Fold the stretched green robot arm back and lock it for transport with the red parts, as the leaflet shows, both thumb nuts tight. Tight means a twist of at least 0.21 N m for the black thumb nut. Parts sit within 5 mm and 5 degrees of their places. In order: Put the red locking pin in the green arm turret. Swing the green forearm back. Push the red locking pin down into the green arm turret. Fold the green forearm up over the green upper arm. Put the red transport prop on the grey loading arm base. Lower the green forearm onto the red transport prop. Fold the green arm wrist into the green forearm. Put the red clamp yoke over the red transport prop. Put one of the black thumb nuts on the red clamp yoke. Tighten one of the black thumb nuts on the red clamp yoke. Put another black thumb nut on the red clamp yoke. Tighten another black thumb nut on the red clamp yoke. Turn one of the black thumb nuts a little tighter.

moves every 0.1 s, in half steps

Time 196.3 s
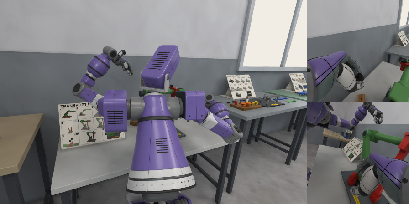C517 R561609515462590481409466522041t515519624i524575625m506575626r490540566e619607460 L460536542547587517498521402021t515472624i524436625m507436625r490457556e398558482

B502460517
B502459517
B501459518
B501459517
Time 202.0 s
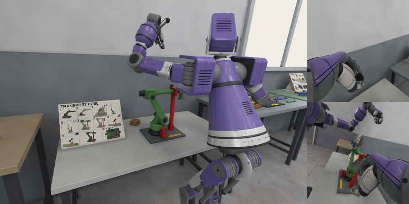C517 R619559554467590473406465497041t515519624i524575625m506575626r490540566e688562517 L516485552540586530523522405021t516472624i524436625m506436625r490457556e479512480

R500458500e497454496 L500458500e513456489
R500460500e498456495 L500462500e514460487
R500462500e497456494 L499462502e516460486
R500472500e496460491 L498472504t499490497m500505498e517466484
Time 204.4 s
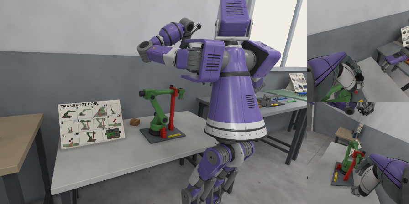C517 R609552564484597484402483497041t515519624i524575625m506575626r490540566e679545525 L565505534541591501531487406020t515472624i523437625m506436625r490457556e492497485

R481504515508502493500 L569582523482496518500
R481504515508500493500 L567584524482496518500e565494552
R483504516506500492500 L560578523484496518500e559470538
R483504516506502492500 L532566526489494517500e541464521
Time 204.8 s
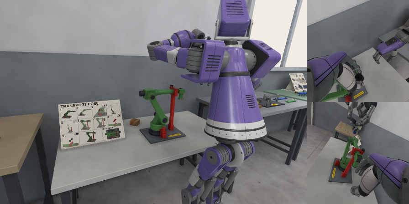C517 R605553568489599489401489496041t515519624i524575625m506575626r490540566e675544528 L578523539529595489536479409020t515471624i523437625m506436625r490457556e505494496

R481506515506502492500 L497556528495490518500e523482512
R480504512505502494500 L456540529502488517500e495498497
R481504515506502492500 L426528529509486518500
R481506515508500493500 L411526523512486520500t501490498i500504499m500505498
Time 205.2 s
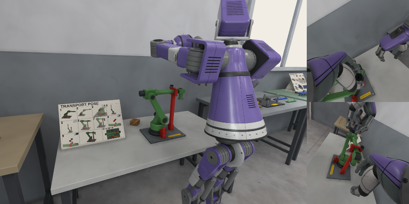C517 R602555571495600493400495498041t515519624i524575625m506575626r490540566e672544531 L571533545517598491546484413020t515471624i523437625m506436625r490457556e506492496

R481504515508500493500 L409528518515486524500
R482504513506502492500 L414534509516486526500t501489497i499504499
R483504516506502492500 L422540502515488528500
R481506515506502492500 L439546500511490522500t501488497i499505499m500506498
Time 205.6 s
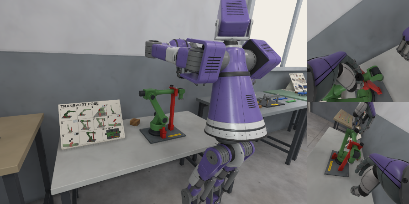C517 R598556574500600498400500498041t515519624i524575625m506575626r490540566e667543534 L552540548500600502555502417021t515472624i524437625m506436625r490457556e499494491

R482504513506502492500 L455546499509484516500t501490497i499504499m500505498e492512494
R489502508505500496500 L475530500507452508500e528482519
L493510501507418499500i499505498m500506498e567442540
L502502501507400495500e588422544
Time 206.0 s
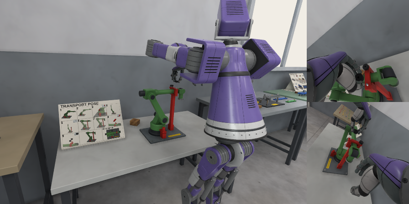C517 R595556576504600501400504498041t515519624i524575625m506575626r490540566e665542536 L546546548493600506578509439021t516472624i523436625m506436625r490457556e503491494

R502500501 L503498499509398496500t500488497e594420536
L501496498507406495500t501486496i499506498m499507497e585440527
L500496500506418497500t501485496m499508497e568466520
L500496500504450497500
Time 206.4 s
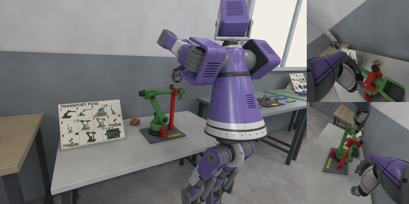C517 R596556576504600501400504498041t515519624i524575625m506575626r490540566e665542536 L546546548492599506600508501020t515472624i523437625m506436625r490457556e520479500

L500500500501480498500
L500500500
Lt500491497i500504499m500505498
L500502500
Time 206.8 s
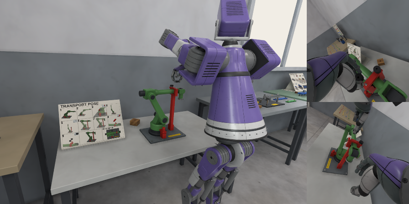C517 R596556576504600501400504498041t515519624i524575625m506575626r490540566e665542536 L546546548492600506599507510020t515471624i524437625m506436625r490457556e522479500

L500514500
L500528500498500499500
L500536500
L500534500498500499500
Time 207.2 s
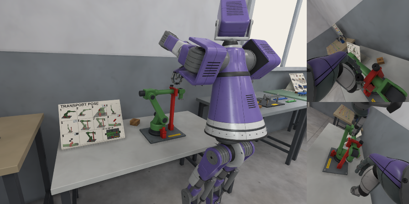C517 R596557576504600501400504498041t515519624i524575625m506575626r490540566e665542536 L546551548493600505599507510021t515472623i524437625m506436625r490457556e522482501

L500524500
L499512502e503498499
L500506500e503498499
L500504500
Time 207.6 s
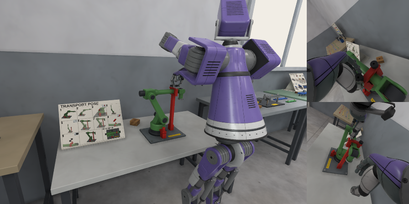C517 R596556576504600501400504498041t515519624i524575625m506575626r490540566e665542536 L546554548493600505599506510021t515472623i524437625m506436625r490457556e522483502

L500508500
L500508500
L500506500
L500506500
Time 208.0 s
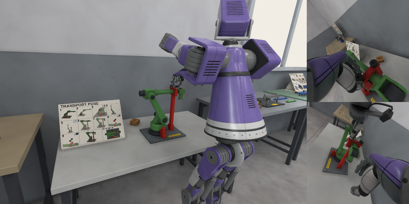C517 R596557576504600501400504498041t515519624i524575625m506575626r490540566e665542536 L546556548493600505599506510021t515472623i524437625m506436625r490457556e522484502

hold
L500502500
Lt500489498i499505499
hold
L500500500499500497500
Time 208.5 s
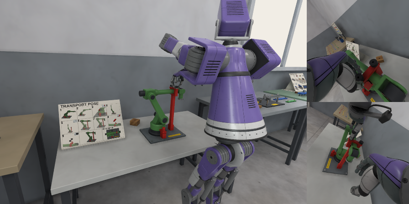C517 R596556576504600501400504498041t515519624i524575625m506575626r490540566e665542536 L546556548493600505599507510021t515472624i524437625m506436625r490457556e522484502

L499500502497500494500t500490497i499504499
L499502502494502490500
L499502502493516492500
L500502500496530495500
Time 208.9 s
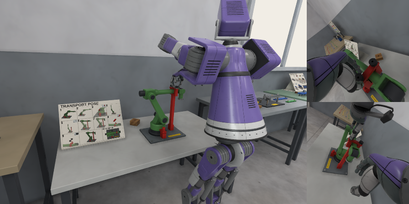C517 R596556576504600501400504498041t515519624i524575625m506575626r490540566e665542536 L546556548498600501600502506021t515472624i524437625m506436624r490457556e520485502

L502500501497538496500
L500500500497544496500
L500502500498568499500t500489498i499505499e462478473
L500502500500596500500
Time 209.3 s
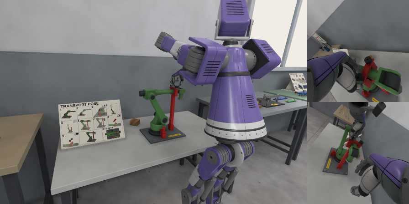C517 R596557576504600501400504498041t515519624i524575625m506575626r490540566e665542536 L546557548500600500596500470021t516472624i523437625m506436624r490457556e514482498

L499502497500612500500t500488497e427480446
R500500500 L498502499499616497500t500486496i499506498m501506498
L498502499499614497500t500484495i499507498m501507498e418498432
L498502499500614500500m500507498
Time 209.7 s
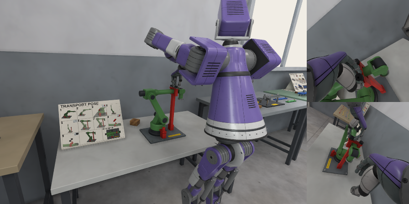C517 R596557576504600501400504498041t515519624i524575625m506575626r490540566e665542536 L546557548500600500544500410020t516472624i523437625m507436624r490457556e499479486

L499502497500608500500e435506434
L498502499499602497500e458496446
L497502501499588497500
L497502501501576498500
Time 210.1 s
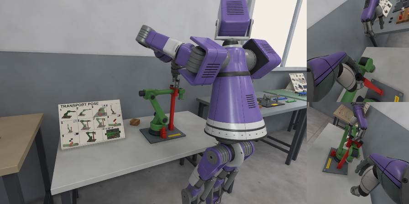C517 R596556576504600501400504498041t515519624i524575625m506575626r490540566e665542536 L546557547499600499473499404020t516471624i523437625m506436625r490457556e490479476

L496502503501566498500
L498502504500564500500e478550495
L498502504500568500500e472590501
L497502501498574499500e477610508
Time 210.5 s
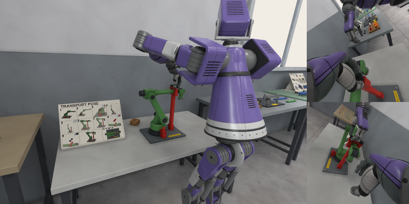C517 R596557576504600501400504498041t515519624i524575625m506575626r490540566e665542536 L546557548500600500433500426020t516471624i523437625m506436625r490457556e485488474

L497502501498576499500e495606518
L500502500500566500500e509580525
L500502500500552500500
L500502500500530500500
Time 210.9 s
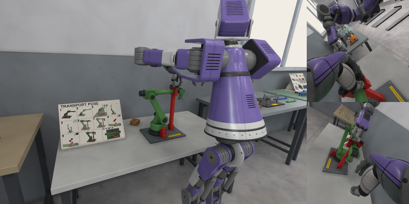C517 R596556576504600501400504498041t515519624i524575625m506575626r490540566e665542536 L546557548500600500406501465020t516471624i523437625m506436625r490457556e486505478

L500502500500512500500
L500502500t499487496i499506498m500506498
Lt499490498i499504499m500504499
L500502500499500502500t499492498
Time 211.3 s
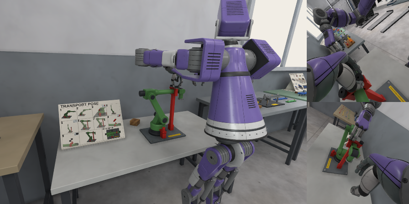C517 R596556576504600501400504498041t515519624i524575625m506575626r490540566e665542536 L546557548501600500405501470020t515472624i523437625m506436625r490457556e486506479

L500500500499498502500t500497500i500501500m500501500
L500500500499494502500t501500500i500499500m500499500
L499500502500486500500t500501500i500499500
L500502500500474500500t500501500i500498500m500498500
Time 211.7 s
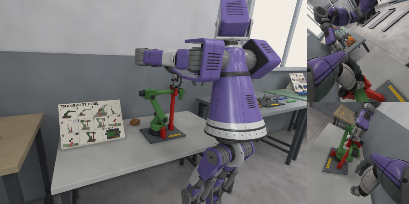C517 R596556576504600501400504498041t515519624i524575625m506575626r490540566e665542536 L546557548500600500406500465023t515474624i524436625m506435625r490457556e486505479

L498502499500450500500t500502500i500497500m500498500
L500500500500430500500t500504500i500496500m500496500
L500498500500420500500e488450476
L503498499500420500500t500501500i500497500m500497500r500501503
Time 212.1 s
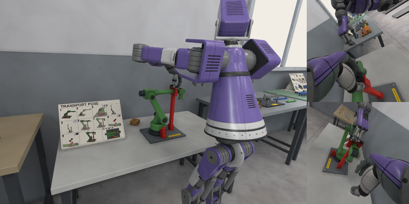C517 R596556576504600501400504498041t515519624i524575625m506575626r490540566e665542536 L545557548499600499430499428031t515477624i524432625m506431625r490457556e483499474

L501500498500420500500r500501505e502474496
L503500499500414500500i500498500r500501505
L502498501501410498500t500501500r500501505
L501498503503402499500t500501500r500501504
